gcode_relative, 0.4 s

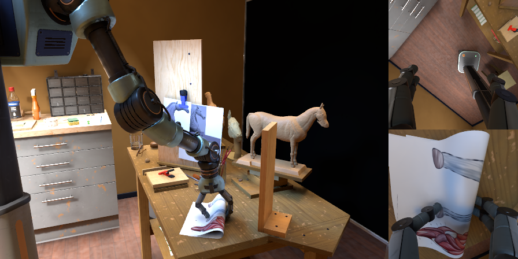R 326 -502 799, 6 -13 -99, 40 -91 14, 54, tips 0 -31 143, 12 41 146, -12 40 146. L 313 328 1377, 0 0 -100, 0 -100 0, 126, tips 0 75 145, 12 -74 147, -12 -74 147. Camera -561 -846 1353, 87 42 -25, 43 -90 -1

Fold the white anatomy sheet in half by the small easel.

T1 G91 G1 X-0.2 Y0.5 Z0.2 A0.0 B0.0 C0.0 S77.0
T1 M100 (thumb) 0.0 -6.9 0.2
T1 M100 (index) 0.0 -4.4 0.1
T1 M100 (middle) 0.0 -2.6 0.4
T2 G91 G1 X-0.2 Y0.5 Z-0.1
